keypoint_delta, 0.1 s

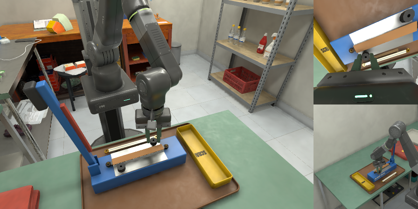R -15 477 440, 0 100 0, -100 0 -8, 25. Base. Camera 573, 0 59 80, 100 1 0

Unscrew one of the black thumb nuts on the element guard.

R500501500494499500505499501 B500500500
